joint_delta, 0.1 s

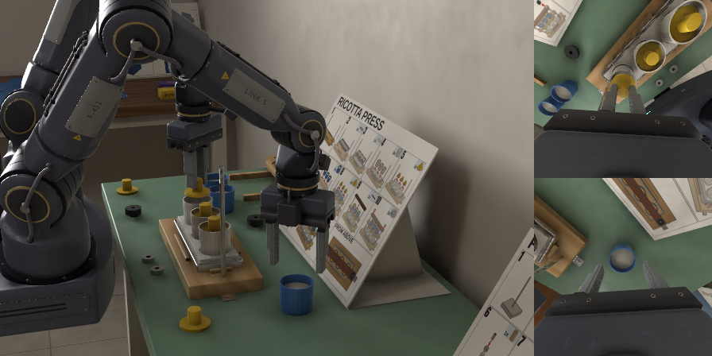R joints 23 27 17 103 -35 54 -36, 448 -301 88, 0 0 -100, 76 -64 0, 71. L joints -28 30 12 112 -26 55 7, 349 11 134, 0 0 -100, -77 -64 0, 20. Torso joints 480. Base. Camera 61 -1455 645, 26 91 -32, 96 -28 0

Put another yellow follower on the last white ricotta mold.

L501514494509491478507490 B500500500
